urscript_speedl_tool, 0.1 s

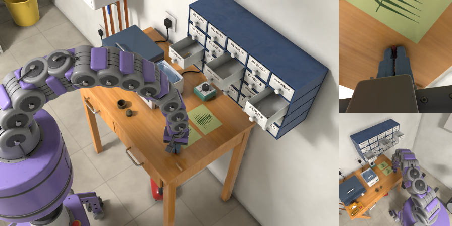R 45 1370 873, 1 100 1, 99 -1 -15, 6. Base. Camera 2164, 1 79 61, 100 -1 0

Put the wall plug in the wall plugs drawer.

speedl(in_tool([0.001, -0.002, -0.020, 0.00, 0.00, 0.00]), a=5)
rq_move(243)
set_base([0.000, 0.000, 0.00])
